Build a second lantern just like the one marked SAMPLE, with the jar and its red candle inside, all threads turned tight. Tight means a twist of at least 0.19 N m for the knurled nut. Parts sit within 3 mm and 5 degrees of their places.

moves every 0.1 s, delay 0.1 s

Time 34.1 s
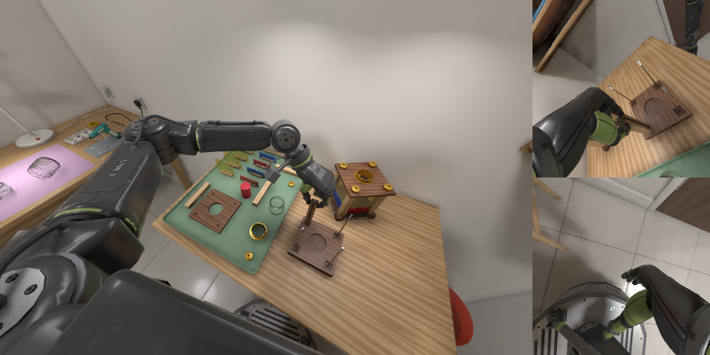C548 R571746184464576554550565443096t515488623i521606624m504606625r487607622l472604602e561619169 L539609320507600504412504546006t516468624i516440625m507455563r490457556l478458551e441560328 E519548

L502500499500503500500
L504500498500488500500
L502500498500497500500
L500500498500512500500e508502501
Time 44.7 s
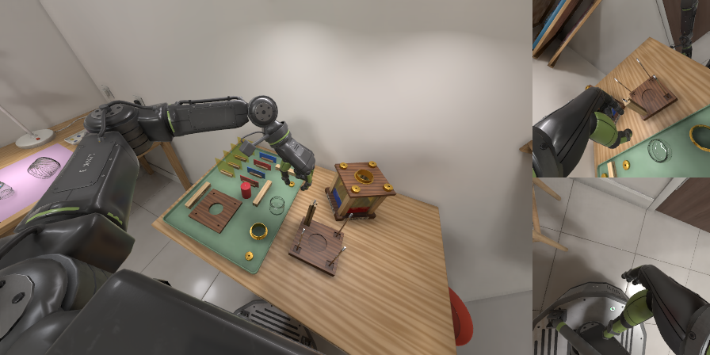C548 R571746184464576554550565443096t515488623i521606624m504606625r487607622l472604602e561619170 L524599330505600503412503547018t515477625i515430625m506457574r490460566l479461560e430553326 E519548

L463527517499500502500
L464530514499500502500
L466532512499500502500
L469534510
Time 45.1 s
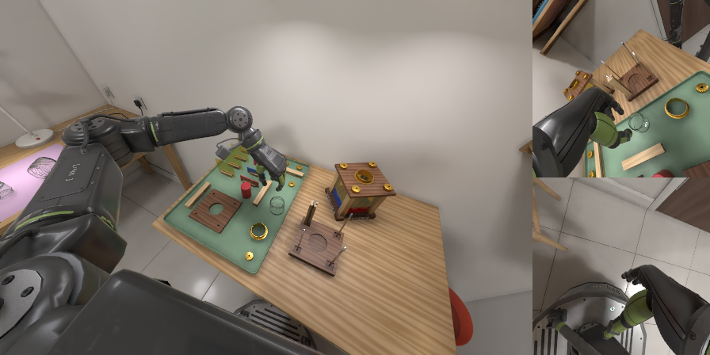C548 R571746184464576554551565443096t515488623i521606624m504606625r487607622l472604602e561619170 L507611338502600501412502547018t515477625i515430625m506457574r490460566l479461560e419558321 E519548

L473535508500500502500
L484529505e495508496
L495521502e501506500
L501511500500500500500e501503500
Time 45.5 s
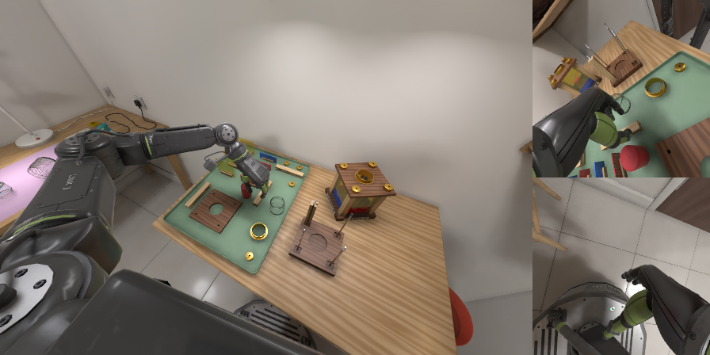C548 R571746184464576554550565443096t515488623i521606624m504606625r487607622l472604602e561619170 L496626342500600500412500547018t515477625i515430625m506457574r490460566l479461560e415564318 E519548

hold
hold
hold
L500499500
hold
